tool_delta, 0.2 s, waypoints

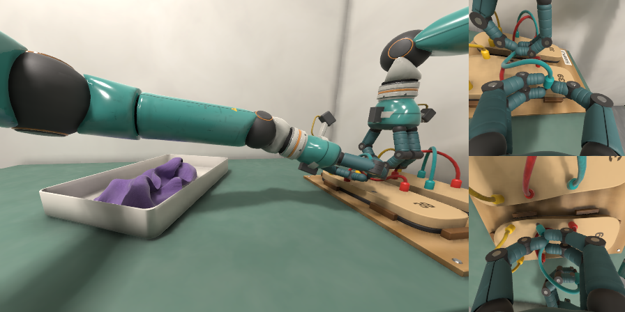R 333 99 346, -1 100 0, 6 0 -100, 0, tips 0 -9 130, 12 4 131, -12 4 131. L 263 96 289, 93 35 -11, -3 -22 -97, 7, tips 0 14 129, 12 -10 131, -12 -9 130. Base. Camera 160, 0 20 98, 100 0 0

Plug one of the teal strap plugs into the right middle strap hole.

R498499506500500500500t500508495i500494496m500495497 L500500500500500500493t500498499i500504498m500502499 B500500500
